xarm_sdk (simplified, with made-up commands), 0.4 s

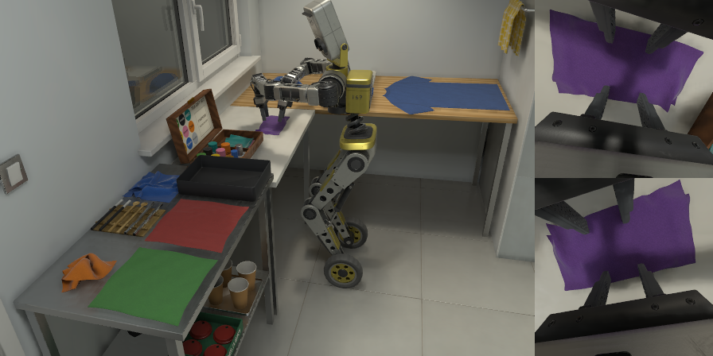R 358 -147 47, 22 0 -98, 0 -100 0, 49. L 444 -137 54, -14 0 -99, -1 100 0, 49. Base. Camera -233 2149 959, 25 -84 -48, -96 -26 -5
right.set_servo_cartesian([357.7, -147.1, 47.3, -179.9, -12.5, 0.0])
right.set_gripper_position(378)
left.set_servo_cartesian([444.1, -137.4, 54.3, 180.0, -7.9, -179.2])
left.set_gripper_position(382)
base.move(0.0, 0.0, 0.0)

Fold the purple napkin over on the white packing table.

right.set_servo_cartesian([358.4, -146.9, 23.9, -179.9, -12.6, 0.0])
left.set_servo_cartesian([442.5, -145.3, 24.6, 179.9, -8.1, -180.0])
base.move(0.1, 0.0, 0.0)
